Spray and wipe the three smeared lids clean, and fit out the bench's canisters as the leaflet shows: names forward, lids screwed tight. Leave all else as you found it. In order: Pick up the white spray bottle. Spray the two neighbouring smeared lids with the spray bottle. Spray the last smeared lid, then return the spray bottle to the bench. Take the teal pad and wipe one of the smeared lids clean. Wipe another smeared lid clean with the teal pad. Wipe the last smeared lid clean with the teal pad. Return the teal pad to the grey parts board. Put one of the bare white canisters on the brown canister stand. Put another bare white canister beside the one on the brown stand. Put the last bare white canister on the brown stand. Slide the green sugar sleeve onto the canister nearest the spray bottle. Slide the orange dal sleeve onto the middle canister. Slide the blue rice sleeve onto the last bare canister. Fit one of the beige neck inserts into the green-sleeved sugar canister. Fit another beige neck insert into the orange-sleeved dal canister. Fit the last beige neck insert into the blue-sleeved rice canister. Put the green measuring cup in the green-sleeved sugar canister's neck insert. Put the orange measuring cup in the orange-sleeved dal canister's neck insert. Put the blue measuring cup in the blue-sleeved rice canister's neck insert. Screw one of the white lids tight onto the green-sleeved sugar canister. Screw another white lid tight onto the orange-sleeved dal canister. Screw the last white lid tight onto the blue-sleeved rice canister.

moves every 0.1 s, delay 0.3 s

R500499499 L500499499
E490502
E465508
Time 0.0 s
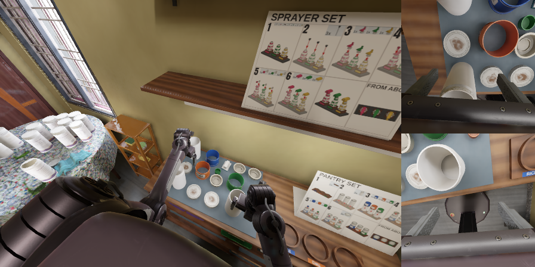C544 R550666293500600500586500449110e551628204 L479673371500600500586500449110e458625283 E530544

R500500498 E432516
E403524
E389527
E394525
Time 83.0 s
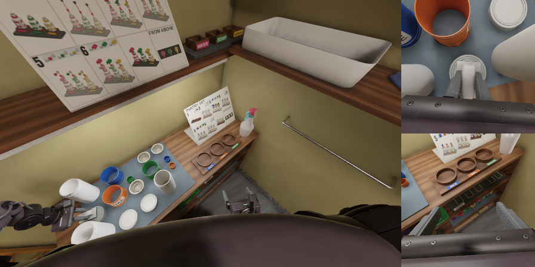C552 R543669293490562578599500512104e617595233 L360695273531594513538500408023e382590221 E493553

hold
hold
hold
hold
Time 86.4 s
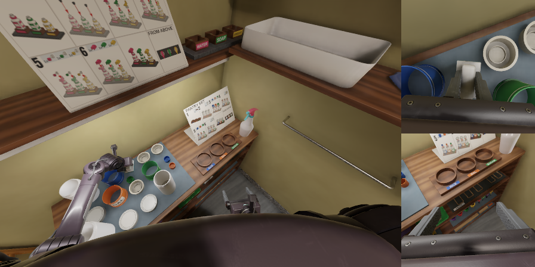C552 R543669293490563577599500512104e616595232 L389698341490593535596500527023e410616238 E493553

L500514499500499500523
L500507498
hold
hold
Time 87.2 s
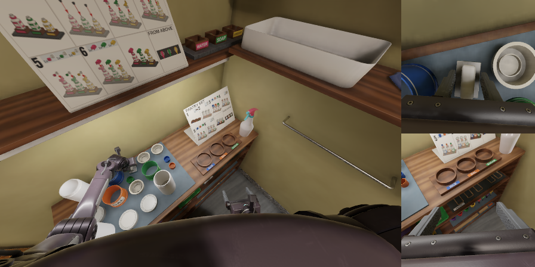C552 R543669293490562577599500512104e616595232 L387709343487594531592500538046e413616249 E493553

R501499500 L503472501
R504499503 L512468507501498500500
R507498507 L524470511500495500540
R509498511 L535469508500494500540
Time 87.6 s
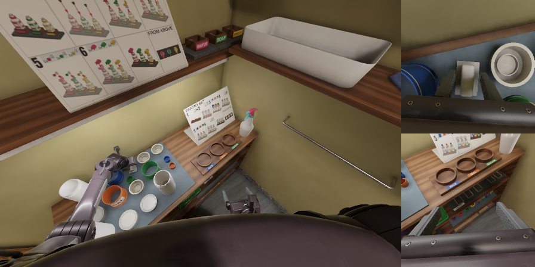C552 R543669293490563577599500512104e616595232 L387705343486594531592500538046e413616247 E493553

R509499513 L541467501500493500540
R508498513 L543468491500493500540
R506498513 L542469484500493500540
R505498514 L541471479500493500538
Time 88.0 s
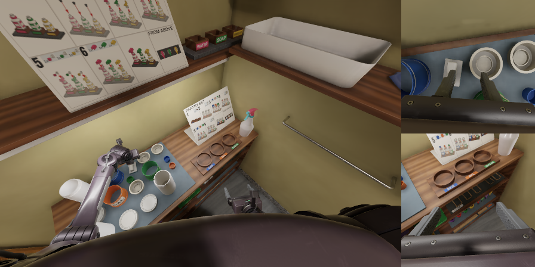C552 R546669297490562578599500512104e618593234 L399691346484594531589500545050e416618244 E493553

R504498515 L540472477500493500500
R504498514 L539474474500493500500
R504498515 L539475472500493500500
R503498515501501500500 L538477469500493500500
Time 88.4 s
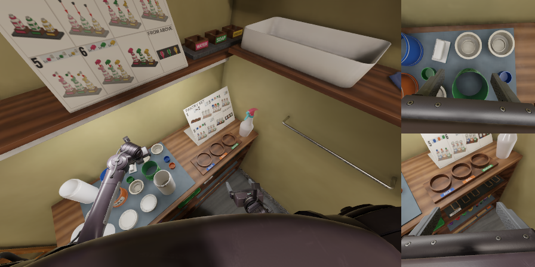C552 R548668304490562578599500512104e620590238 L417678340481594529584500554086e422622235 E493553

R502498514 L537479467500493500500
R501498515 L537482465500493500500
R502498515 L536487465500493500500
R502499513 L530497469499494500500
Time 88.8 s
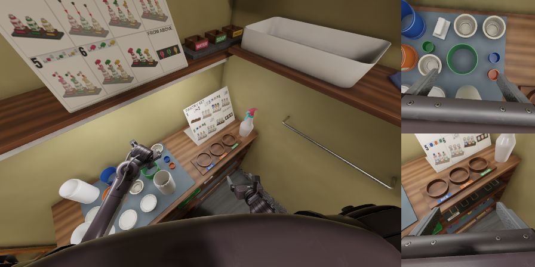C552 R550668310491562578599500512104e620589240 L434667327478594527577500563109e421622226 E493553

R501499510 L522505476499495499500
R500499505 L511506487
L502503495500499500500
R499499499
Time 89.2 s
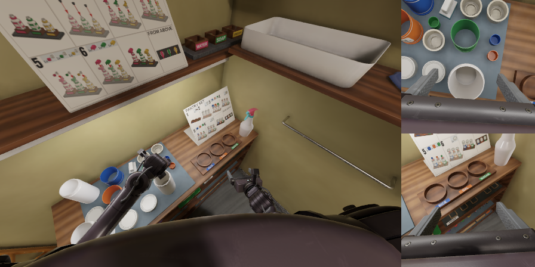C552 R551667317491562578599500512104e621588243 L447663314475594525571500570109e413618224 E493553

hold
hold
hold
R499499498
L499500500
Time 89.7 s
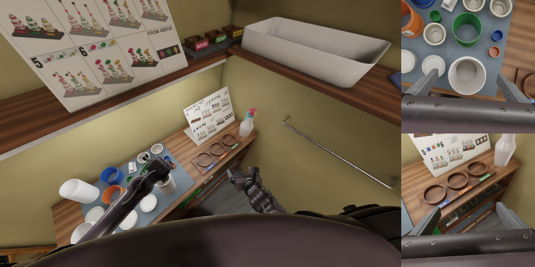C552 R551667318491562578599500512104e621588243 L450665311475594524569500572109e411617224 E493553

R499499498
hold
hold
L499510499
L499521498
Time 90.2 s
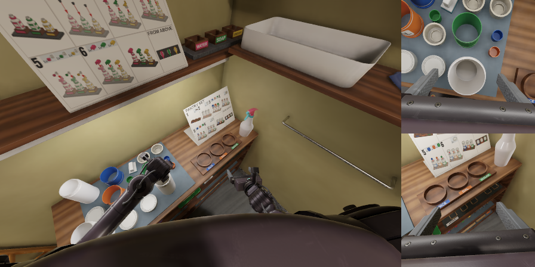C552 R551667318491562578599500512104e621588243 L450665311475594524569500572109e411618224 E493553

L499525498
R499499499 L499525499
L500525499
L500524499
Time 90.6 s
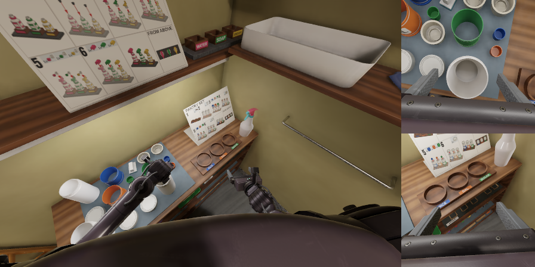C552 R551667318491562578599500512104e621588243 L450671311475594524569500572109e410617225 E493553

L500523499
L500521499
L499512499
L499504499
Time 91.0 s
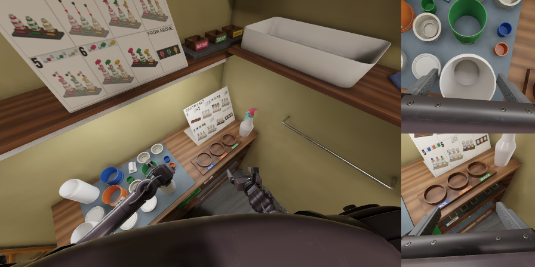C552 R551667318491562578599500512104e621588243 L450682311475594524569501572109e409617227 E493553

hold
L500499498500500500479
hold
hold
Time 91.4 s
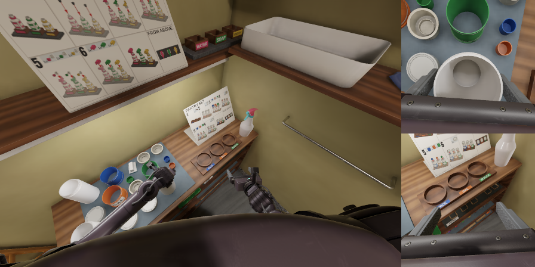C552 R551667318491562578599500512104e621588243 L450687311475594524569500572109e409617228 E493553

hold
hold
hold
hold
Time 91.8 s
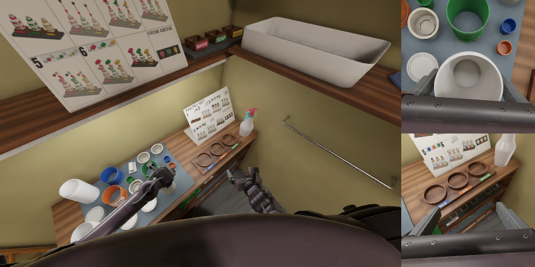C552 R551667318491562578599500512104e621588243 L450686311475594524569500572098e409617228 E493553

L500500499500500500497
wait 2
L500486499500501500496
L500472499
L499464499501500500505
L499462500501499500500
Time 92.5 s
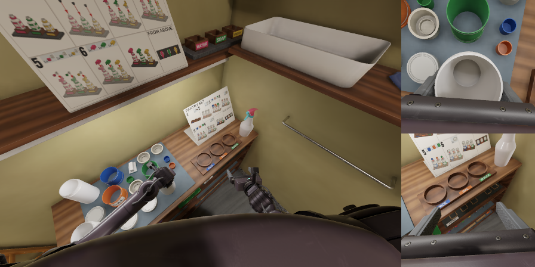C552 R551667318491562578599500512104e621588243 L450686311475594524570501572090e409617228 E493553

L497462503500495500500
L496466509500491500500e514508505
L496477523501488500500e519509520
L497488535501486500500
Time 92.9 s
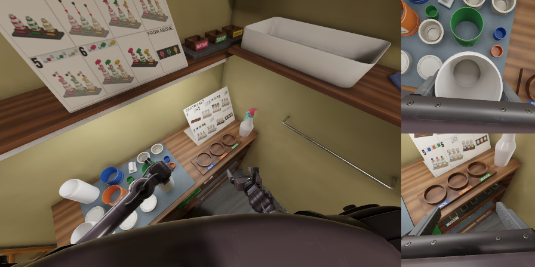C552 R551667318491562578599500512104e621588243 L450670311475594524569500572089e409617225 E493553

L498496536500486500500
L499501529499489500500
L500502514500494500500
L500500502
